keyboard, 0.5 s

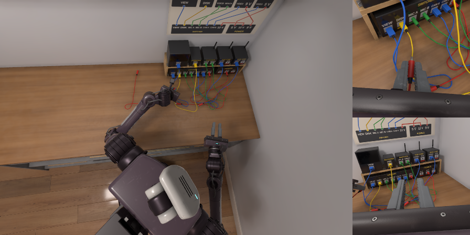R 324 889 273, 15 9 98, 99 0 -15, 20. L 115 1033 539, 33 70 63, 89 0 -46, 11. Base. Camera 1149, 12 94 32, 99 -12 0

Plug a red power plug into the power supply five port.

R> a1 L> a1 x11 B 40 -33 0.0
